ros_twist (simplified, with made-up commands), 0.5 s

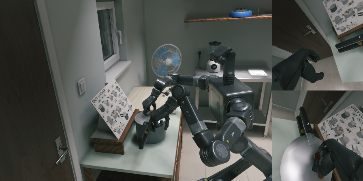R 490 -122 172, 0 0 -100, 88 48 0, 13, tips 17 27 107, 18 65 108, 6 45 65, -11 42 57, -22 41 52. L 460 260 304, -1 0 -100, -100 -2 0, 44, tips 15 -17 124, 24 -76 125, 6 -77 126, -10 -41 66, -21 -39 60. Base. Camera 545 1216 911, 2 -93 -38, -100 1 -7

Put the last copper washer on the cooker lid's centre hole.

right_twist: {linear: {x: 0.000, y: 0.000, z: -0.021}, angular: {x: 0.00, y: 0.00, z: 0.00}}
right_gripper: {position: 0.000}
right_thumb: {thumb_x: 0.000, thumb_y: 0.000, thumb_z: 0.000}
right_index: {index_x: 0.000, index_y: 0.000, index_z: 0.000}
right_middle: {middle_x: 0.000, middle_y: 0.000, middle_z: 0.000}
right_ring: {ring_x: 0.000, ring_y: 0.000, ring_z: 0.000}
right_little: {little_x: 0.000, little_y: 0.000, little_z: 0.000}
left_twist: {linear: {x: 0.000, y: 0.000, z: 0.000}, angular: {x: 0.00, y: 0.00, z: 0.00}}
left_gripper: {position: 0.044}
left_thumb: {thumb_x: 0.000, thumb_y: 0.000, thumb_z: 0.000}
left_index: {index_x: 0.000, index_y: 0.000, index_z: 0.000}
left_middle: {middle_x: 0.000, middle_y: 0.000, middle_z: 0.000}
left_ring: {ring_x: 0.000, ring_y: 0.000, ring_z: 0.000}
left_little: {little_x: 0.000, little_y: 0.000, little_z: 0.000}
cmd_vel: {linear: {x: 0.000, y: 0.000}, angular: {z: 0.000}}
